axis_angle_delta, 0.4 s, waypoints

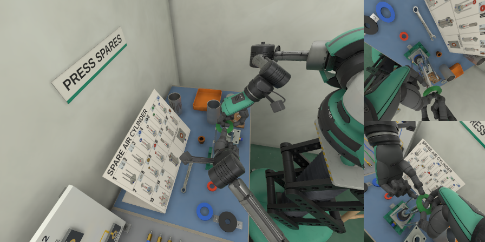R 408 43 238, -1 1 -100, 97 26 -1, 3, tips 18 33 107, 18 58 109, 6 45 63, -10 43 56, -22 42 51. L 428 92 244, 1 -100 -6, 0 -6 100, 12, tips 15 -27 124, 15 -66 125, 7 -43 74, -10 -40 66, -21 -38 60. Base. Camera 426 465 729, 25 -63 -74, -96 -26 -10

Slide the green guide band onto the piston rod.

right position: 0.0 0.0 0.0; gripper: 0.0; thumb: 0.0 0.8 -0.4; index: 0.2 -1.0 -0.6; middle: 0.0 -0.1 0.1; ring: 0.0 0.0 0.0; little: 0.0 0.0 0.0
left position: 0.0 -0.9 0.0; rotation: -0.99 0.17 0.02 0.5; gripper: 1.2; thumb: 0.0 0.0 0.0; index: 0.0 0.0 0.0; middle: 0.0 0.0 0.0; ring: 0.0 -0.1 -0.1; little: 0.0 0.0 -0.1
base: 0.0 0.0 0.0
